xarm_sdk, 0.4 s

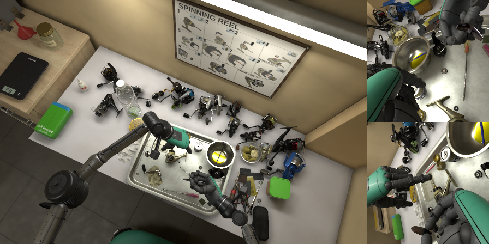R 523 -56 148, -9 98 17, 72 18 -67, 1, tips 17 34 106, 19 56 108, 7 44 68, -10 41 61, -22 41 54. L 616 27 105, -14 10 -99, -27 95 13, 67, tips 15 9 124, 15 -103 125, 6 -44 75, -10 -40 66, -21 -39 59. Base. Camera 399 -78 1039, 34 12 -93, 35 -94 0
right.set_servo_cartesian([523.2, -55.6, 147.8, -75.8, -46.1, -5.2])
right.set_gripper_position(5)
right.move_thumb(17.3, 34.2, 106.5)
right.move_index(18.8, 55.8, 108.3)
right.move_middle(6.6, 43.8, 67.8)
right.move_ring(-9.8, 41.3, 60.5)
right.move_little(-21.8, 40.7, 54.3)
left.set_servo_cartesian([616.3, 26.5, 105.2, 172.2, -6.0, -163.3])
left.set_gripper_position(596)
left.move_thumb(15.1, 9.2, 123.9)
left.move_index(14.9, -102.5, 124.7)
left.move_middle(6.4, -43.9, 74.7)
left.move_ring(-9.9, -40.3, 65.9)
left.move_little(-21.0, -39.4, 59.3)
base.move(0.0, 0.0, 0.0)

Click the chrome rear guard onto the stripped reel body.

right.set_servo_cartesian([522.1, -62.1, 150.6, -80.3, -32.1, -2.1])
right.set_gripper_position(0)
right.move_thumb(17.8, 36.8, 104.8)
right.move_index(18.8, 53.4, 106.4)
right.move_middle(6.6, 43.9, 67.6)
right.move_ring(-9.9, 41.3, 60.7)
right.move_little(-21.3, 40.7, 54.0)
left.set_servo_cartesian([616.7, 26.8, 74.5, 172.3, -5.7, -163.3])
left.set_gripper_position(595)
left.move_thumb(15.2, 9.1, 123.9)
left.move_index(15.0, -101.6, 125.2)
left.move_middle(6.4, -43.8, 74.7)
left.move_ring(-10.0, -40.3, 66.0)
left.move_little(-21.6, -39.4, 59.6)
base.move(0.1, 0.0, 0.0)
